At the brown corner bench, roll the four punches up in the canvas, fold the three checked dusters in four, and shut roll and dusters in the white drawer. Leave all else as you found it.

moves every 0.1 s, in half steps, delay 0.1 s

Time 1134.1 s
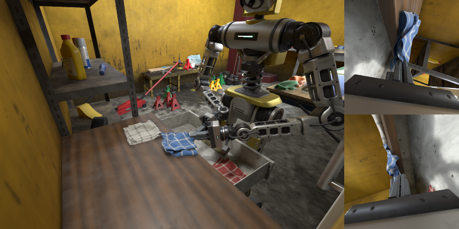C528 R523612409423524440519597515001e546580509 L519608402405524520476403505002e639572378

hold
hold
R502500501500498500500 L500498500500500500510
R501500503 L500496500
R500498504 L504496500
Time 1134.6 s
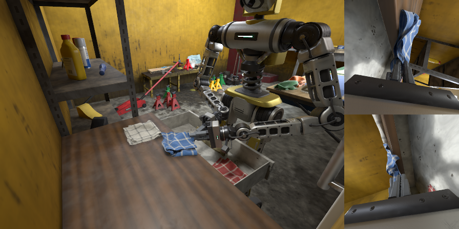C528 R524612409424524440519597515001e546580509 L519608402405524520476403505012e639572378

L510498499
R501500503 L518500497
R501500503 L525500494499500502504
L526500492
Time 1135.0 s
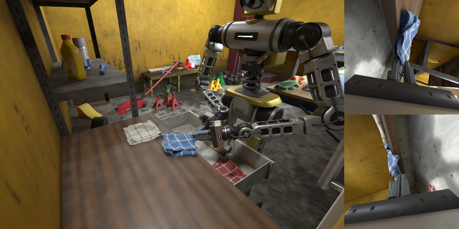C528 R524612409424524440519597515001e546579509 L522607402405525520476403505016e641572378

R499500502 L523502493500500500512
R499500502 L520510494
R501500503 L518516494500500500506
L515518495
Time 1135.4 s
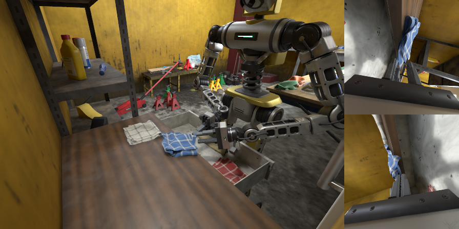C528 R524611410424524440519597515001e546579510 L527609400405524520476403505034e645570377

L509514496
L504508498
hold
hold
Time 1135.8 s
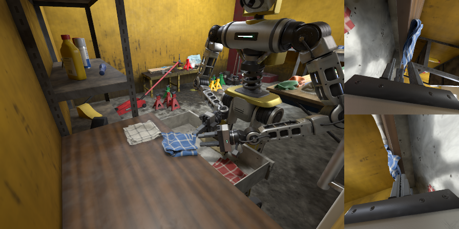C528 R524612410424524440519597515001e546579510 L529611399405524520476403505034e646570377

L497500501
L494500499502498501496
L490502496
L487502494500500500500
L486500496
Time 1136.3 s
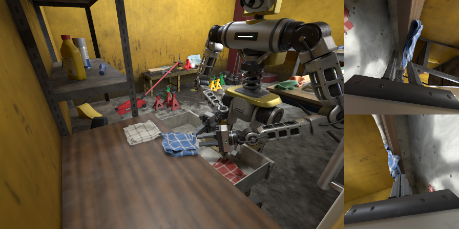C528 R524611410424524440519597515001e546579510 L527611399405524520477403504030e646570378

L487500499500500500495
L488500500
L488500500
L487500502
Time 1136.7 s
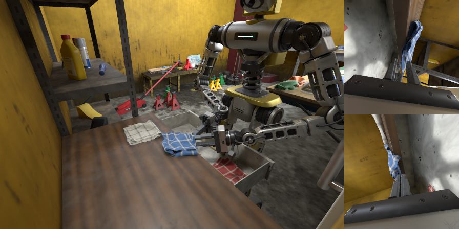C528 R524611410424524440519597515001e546579510 L524611399405524520477403505025e642571377

L486500503500500500487
L491500504
L495500501
hold
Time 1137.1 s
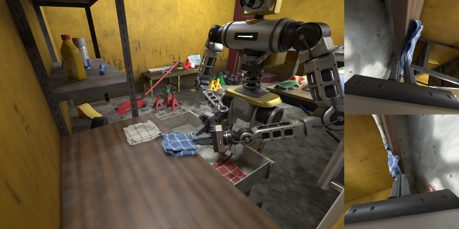C528 R524611410424524440519597515001e546579510 L522611399405523520477403505012e640572378

hold
L502500501500500500494
L500500500500500500494
hold
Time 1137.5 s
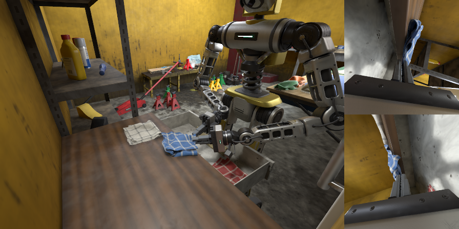C528 R524611410424524440519597515001e546579510 L521611399405523520477403505004e640572378

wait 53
R502500501500500500510
R502500501500500500517
R503502502500498500500
R503502502501498498513
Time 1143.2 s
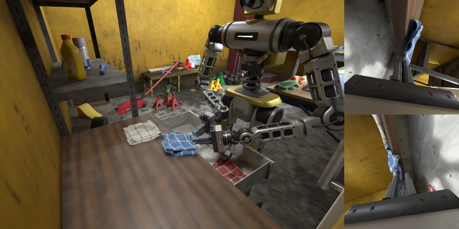C528 R524611410424524440519597515018e546579510 L521611399405524520477403505004e640572378

R504502500501496498500
R504504498500494500507
R504504498
R502502497500498500500
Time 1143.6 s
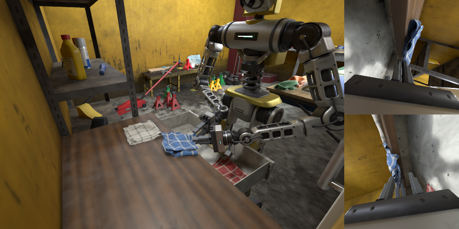C528 R525612410426525437519597516038e545579511 L521611399405524520477403505004e640572378

hold
hold
hold
R501496498
R501492498499498502503
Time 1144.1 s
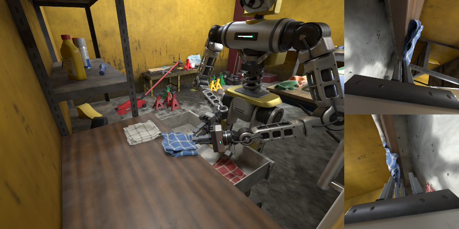C528 R525612410427525437519597516038e545579511 L521611399405524520477403505004e640572378

R498490496499498502503
R496494495
R492496490
R488500488500500500491
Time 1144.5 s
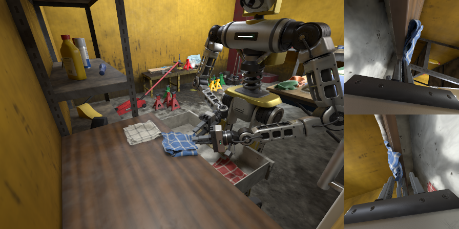C528 R524611408427524436518597516041e545579510 L521611399405524520477403505004e640572378

R488500488e488498488
R493500493500500500486
R495500497
R497502498500500500491
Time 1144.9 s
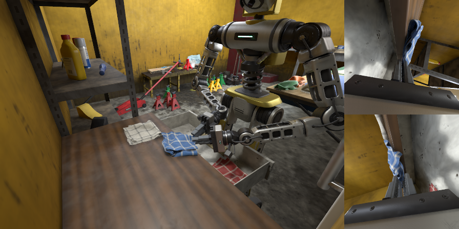C528 R523611407427524436518597516018e543579509 L521611399405524520477403505004e640572378

R497502498
R499500497500500500497
hold
R500500500500500500505
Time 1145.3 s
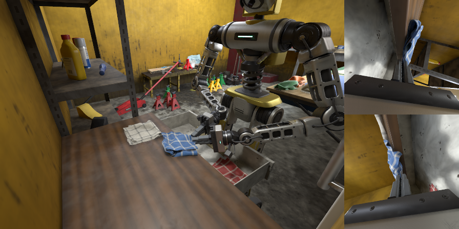C528 R522611406427524436518597516003e543579508 L521611399405524520477403505004e640572378

R498500499500500500495
hold
L500498500
hold
